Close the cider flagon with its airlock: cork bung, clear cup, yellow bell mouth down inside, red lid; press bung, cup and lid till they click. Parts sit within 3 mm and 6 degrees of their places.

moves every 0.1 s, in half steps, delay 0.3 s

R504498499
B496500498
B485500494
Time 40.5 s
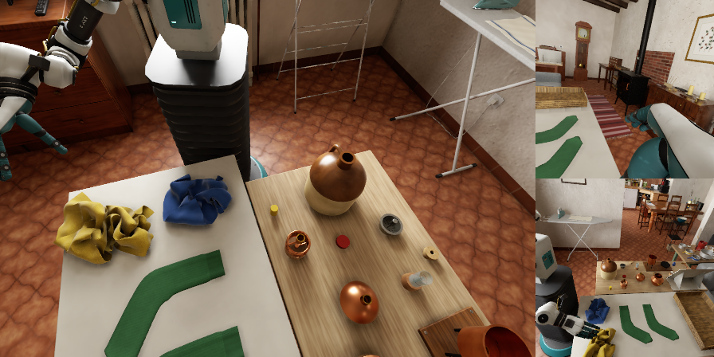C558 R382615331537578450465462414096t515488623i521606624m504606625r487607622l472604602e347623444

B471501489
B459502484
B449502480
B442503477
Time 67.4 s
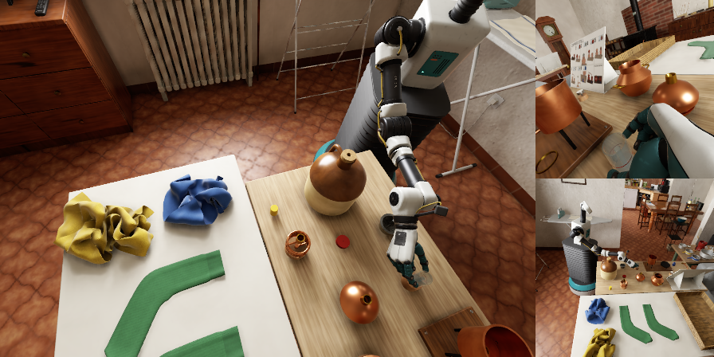C558 R624680286554555436426495433030t515514624i515575625m506544574r490540566l479539560e630662413

R502496502503500496500t500504500i500495500
Rt501500500i500499500
R502496502t501517496i502484495m500500499r500500499l500500499
R502490502t503534489i505468487m500500497r500500497l501500497
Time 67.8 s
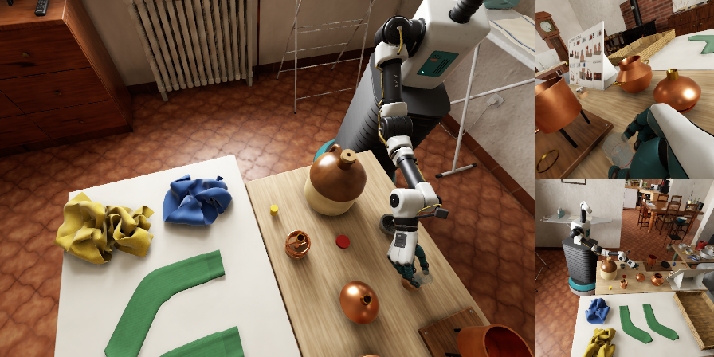C558 R624681286555555437426498433023t515519624i515570625m506544574r490540566l479539560e630661412

R502480502t505546480i508458478
R502470502m500500497r500500497
R502464502i506458477m500500497r500500497l501500497
R502462502t507543481m500500497
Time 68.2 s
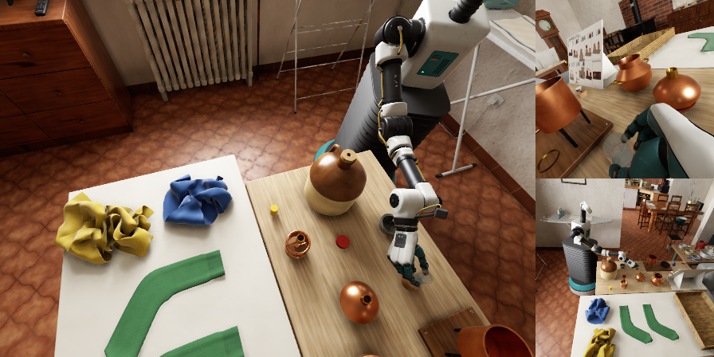C558 R624680286556555438426500433019t515521624i516568625m506544573r490540564l479539559e630661412

R501462504500502500500m500500497r500500497
R494458513m500500497r500501497l500500498
R483454528500504500500
R466444545500510500500m500500497l500500498
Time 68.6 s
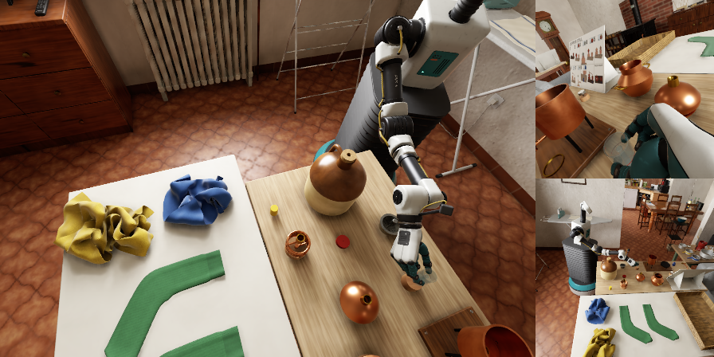C558 R624674286556555438426499433017t513524624i515568625m506544569r490540561l479539555e630660412

R457438560500514500500
R452432565500516500500m500501498r499501499l500501499
R452432567500518500500
R452432567500518500500
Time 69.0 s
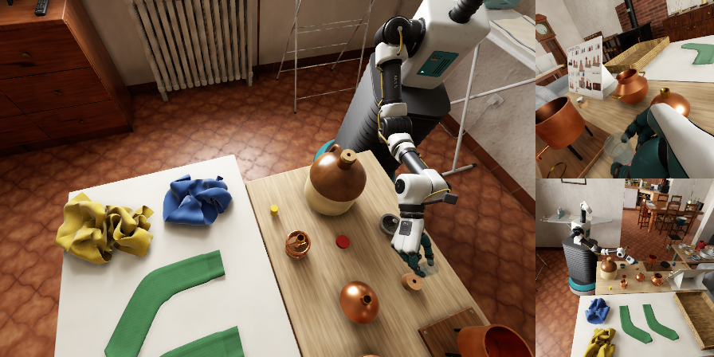C558 R620665291553554435423500436017t514523624i515568625m506544565r490540558l479539553e630663414

R452432565502520500500t507543481m500501499r500501499l500501499
R452428567502522500500
R456430566500524500500
R456430567500526500500
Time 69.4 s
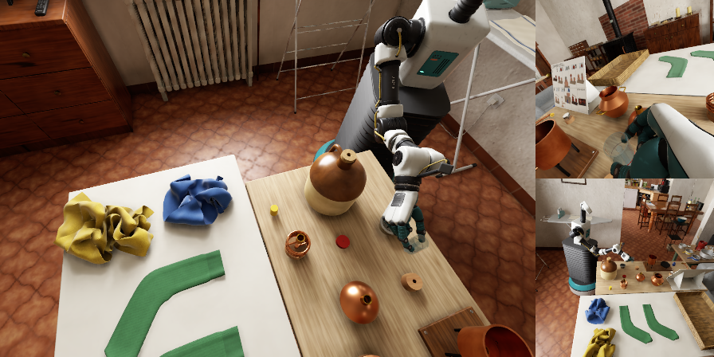C558 R610652304545554429416500446018t514523624i515568625m506545563r490541557l478540552e630668418

R458430568500526500500
R460428568500528502500
R459430570500530502500
R459436574500534500500
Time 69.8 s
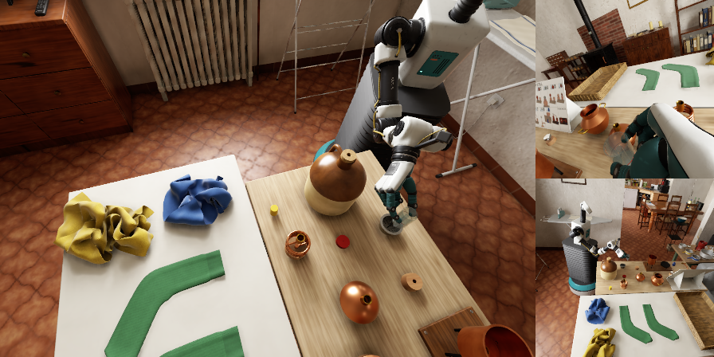C558 R599638317533554423408500461018t514523624i515568625m506546563r490542556l478541551e629668418

R458440576500534500500
R460450580502534500500
R457456586502536500500
R456472588500534500500
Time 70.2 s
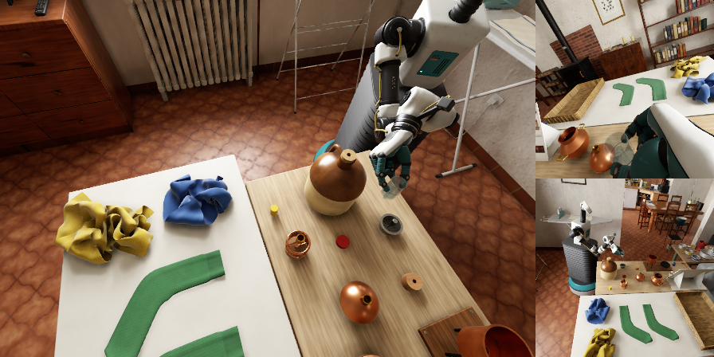C558 R589625332515554417402500482018t514523624i515568625m506546563r490542556l478541551e629666416

R456484588500532500500
R463498575502526500500
R471506560502518500500
R483512540500512502500
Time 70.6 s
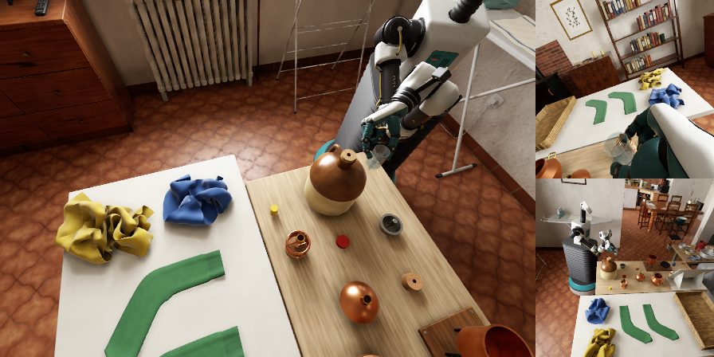C558 R578617349495554416400500506018t514523624i515568625m506546563r490542556l478541551e628664414

R490512523
R498508510
hold
hold
